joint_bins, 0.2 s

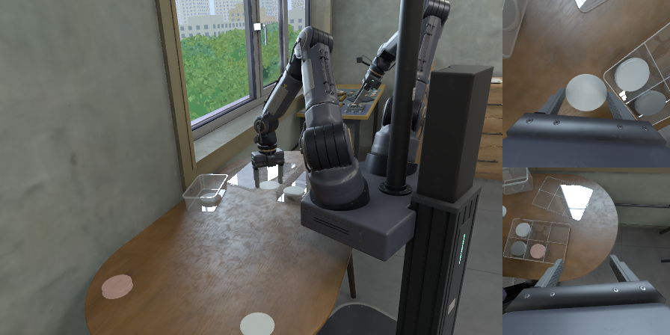R joints 71 9 28 95 14 57 -87, 398 -474 1063, 43 27 -86, 53 -85 0, 88. L joints -53 63 -46 108 39 36 -36, 420 66 850, 0 1 -100, -42 -91 0, 79. Torso joints 548. Base. Camera -460 919 1398, 70 -61 -37, -68 -73 -6

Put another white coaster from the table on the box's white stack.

128 128 128 128 128 128 128 205 110 140 133 119 134 133 149 182 128 128 128 128
